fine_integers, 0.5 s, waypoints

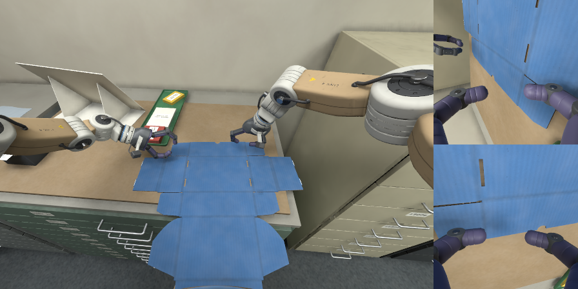R 565 -103 72, 24 27 -93, 0 96 28, 42, tips 0 -30 130, 0 29 131. L 532 157 83, 12 -83 -54, -15 52 -84, 39, tips 0 28 130, 0 -27 131. Base. Head 0 46. Camera 100 0 552, 69 0 -72, 0 -100 0
56497,-10313,7226,494,28773,4043,4184,0,-2951,13018,0,2892,13073,53192,15662,8251,-2941,27112,-14897,3868,0,2792,13017,0,-2736,13051,0,0,0,-8,7996

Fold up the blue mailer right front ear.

56486,-10258,7232,493,28764,4022,4214,0,-2958,12952,0,2920,13082,55114,14116,6482,-2093,28545,-9416,4083,0,2895,13017,0,-2852,13052,8,5,-1,-37,7982
